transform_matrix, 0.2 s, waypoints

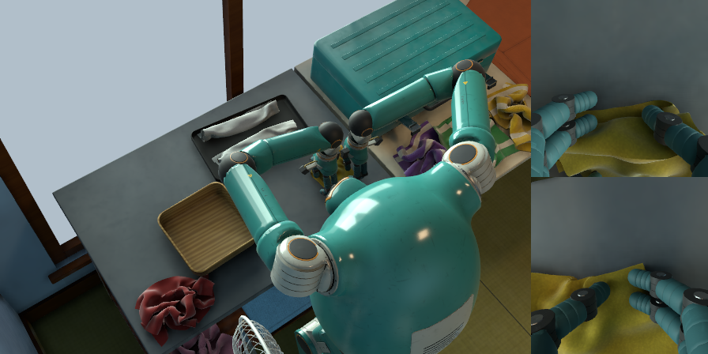R 341 -185 798, -2 1 -100, -100 9 2, 16, tips 0 -17 145, 12 16 146, -12 16 146. L 355 -86 802, -1 1 -100, 100 -9 -1, 40, tips 0 29 146, 12 -28 147, -12 -28 146. Base. Camera -393 620 2466, 43 -29 -85, -53 -85 2
right matrix: -0.088 -0.996 -0.023 0.341 -0.996 0.088 0.006 -0.185 -0.004 0.024 -1.000 0.798; gripper: 0.016; thumb: 0.000 -0.017 0.145; index: 0.012 0.016 0.146; middle: -0.012 0.016 0.146
left matrix: 0.087 0.996 -0.007 0.355 0.996 -0.087 0.008 -0.086 0.007 -0.008 -1.000 0.802; gripper: 0.040; thumb: 0.000 0.029 0.146; index: 0.012 -0.028 0.147; middle: -0.012 -0.028 0.146
base: 0.000 0.000 0.000

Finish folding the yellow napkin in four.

right matrix: -0.089 -0.996 -0.025 0.340 -0.996 0.089 0.006 -0.185 -0.004 0.026 -1.000 0.797; gripper: 0.017; thumb: 0.000 -0.018 0.146; index: 0.012 0.016 0.147
left matrix: 0.087 0.996 -0.006 0.356 0.996 -0.087 0.007 -0.091 0.006 -0.007 -1.000 0.802
